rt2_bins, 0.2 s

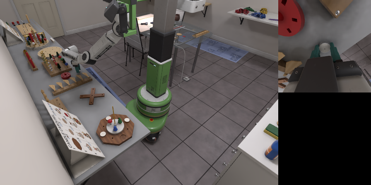R 532 -502 781, 0 0 -100, -60 -80 0, 37. Base. Camera 952 977 1718, -48 -58 -66, -78 63 1

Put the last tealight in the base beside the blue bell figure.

0 129 129 134 128 128 128 255 128 128 128
